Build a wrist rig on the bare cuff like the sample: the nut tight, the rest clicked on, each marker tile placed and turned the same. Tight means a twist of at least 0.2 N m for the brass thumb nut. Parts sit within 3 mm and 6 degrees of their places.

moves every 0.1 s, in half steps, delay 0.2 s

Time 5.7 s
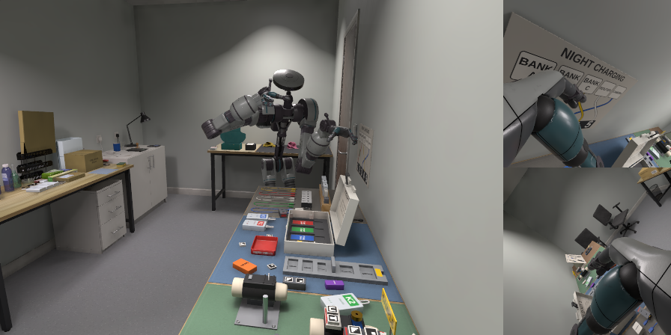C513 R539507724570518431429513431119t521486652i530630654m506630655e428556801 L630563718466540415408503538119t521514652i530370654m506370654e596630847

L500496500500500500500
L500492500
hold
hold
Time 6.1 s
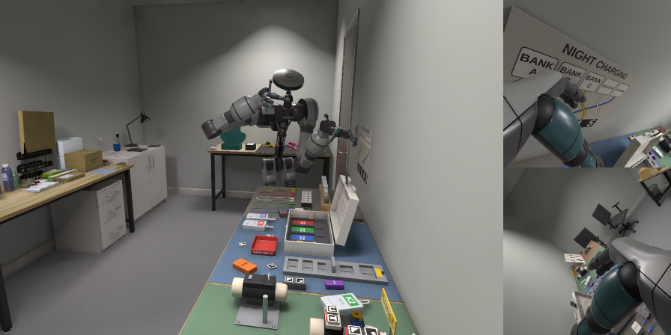C513 R539507723570519431429513431119t521486652i530630654m506630655e428556801 L630564718467541415407503538119t521514652i530370654m506370654e594630846

B500498500
B499495500
B498492501
B498490501
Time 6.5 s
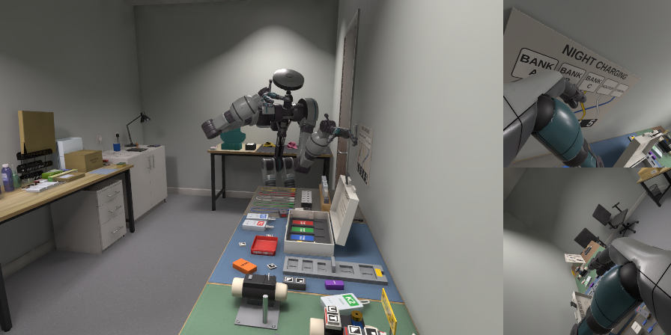C513 R539507723570519431429513431119t521486652i530630654m506630655e427556801 L630564718467540415407503538119t521514652i530370654m506370654e593630846

B498487501
B498485500
B497483501
B497481501
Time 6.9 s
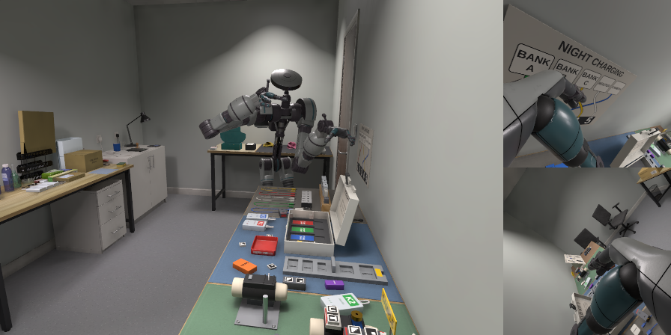C513 R534507723570518431429513431119t521486652i530630654m506630655e422556800 L625564717467540415407503538119t521514652i530370654m506370654e589630845

L497498500 B496479501
B496477501
B496475501
B495473501
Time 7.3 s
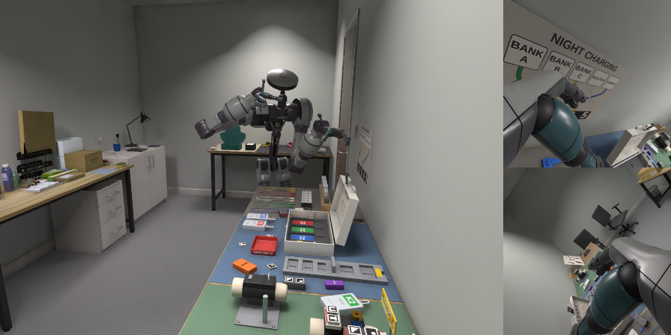C513 R526507721570519431429513431119t521486652i530630654m506630655e414556799 L617564716467540415407503537119t521514652i530370654m506370654e580630844

B495471502
B495469502
B495467502
B494466501
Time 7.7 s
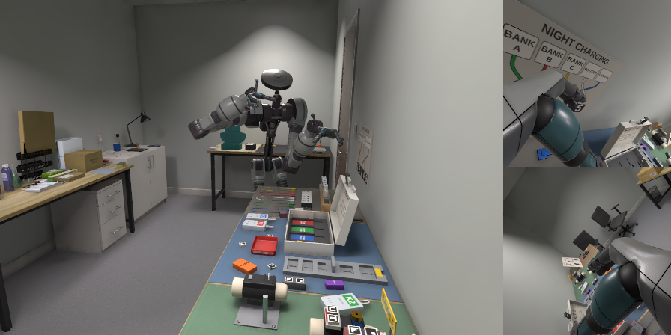C513 R515507720571518432430513430119t521486652i530630654m506630655e403556796 L606564715467540415407503537119t521514652i530370654m506370654e568630843

B494464502
B493463502
B493462502
B493461502
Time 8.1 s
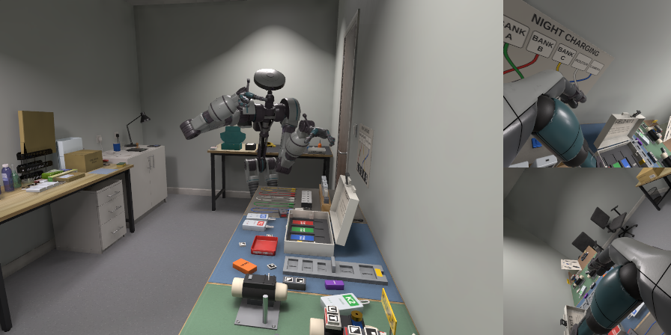C513 R501507717571518432430513430119t521486652i530630654m506630655e388556793 L592564713468540414407503536119t521514652i530370654m506370654e554630841

B493460502
B493460502
B493459502
B493458502
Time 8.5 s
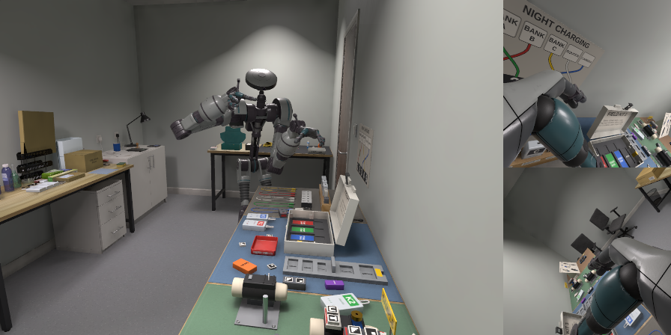C513 R485507715572518433430513429119t521486652i530630654m506630655e372556790 L576564711468540414407503536119t521514652i530370654m506370654e538630839

B493458503
B493458503
B493457502
B493457502
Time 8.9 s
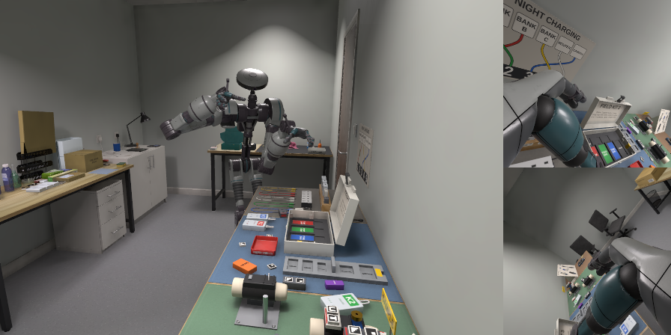C513 R469507712572518433431513429119t521486652i530630654m506630655e356556786 L560564709469540414406503535119t521514652i530370654m506370654e521630836

B493458502
B493458502
B493458502
B493459502
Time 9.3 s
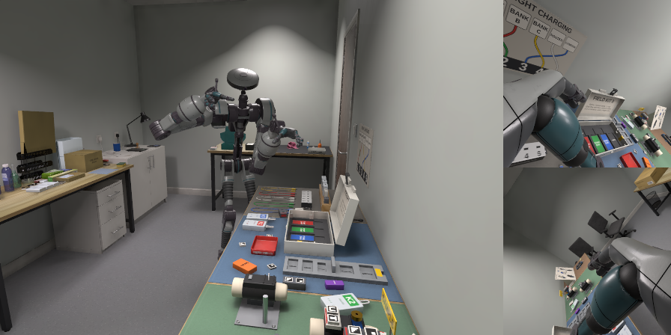C513 R452507709572518434431513429119t521486652i530630654m506630655e339556783 L543564706469540414406503535119t521514652i530370654m506370654e504630833

B493460502
B493461502
B493462502
B493463502
